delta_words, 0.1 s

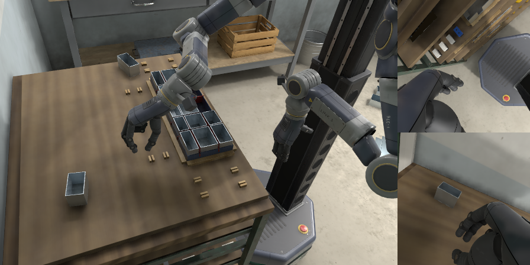R -111 604 553, -10 96 -25, -97 -16 -20, 19, tips 15 30 124, 23 63 125, 6 63 125, -10 40 66, -21 39 59. L 352 697 686, 63 76 15, 71 -64 30, 96, tips 15 12 123, 21 -106 124, 4 -106 125, -13 -107 122, -28 -104 102. Base. Camera 1576, 5 70 71, 100 -6 0

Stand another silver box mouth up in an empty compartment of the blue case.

R left 41 down 1 near 32 cw 1 tipleft 1 close 1t500500500i500500500m500499500r500500499l500500500 L right 0
